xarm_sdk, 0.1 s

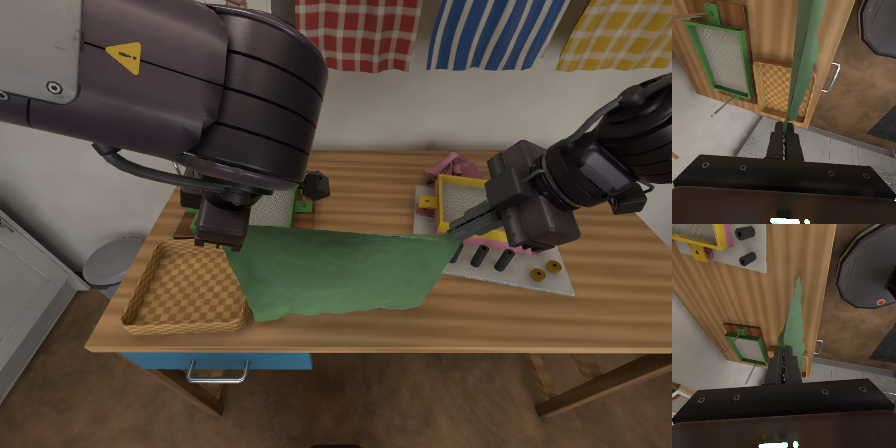R 402 -173 297, 27 42 -86, -95 1 -30, 2. L 403 158 297, 27 43 -87, -96 0 -29, 2. Base. Head 0 47. Camera 134 -1 596, 68 0 -73, 0 -100 0
right.set_servo_cartesian([401.9, -172.7, 297.2, -161.0, 24.0, -82.4])
right.set_gripper_position(13)
left.set_servo_cartesian([403.2, 158.2, 296.9, -161.3, 24.0, -82.3])
left.set_gripper_position(14)
base.move(0.0, 0.0, 0.0)
head.move(0.0, 47.0)

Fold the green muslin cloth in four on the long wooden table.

right.set_servo_cartesian([389.1, -172.5, 305.7, -160.7, 23.8, -82.2])
right.set_gripper_position(0)
left.set_servo_cartesian([389.8, 157.8, 305.5, -160.6, 24.0, -82.2])
left.set_gripper_position(1)
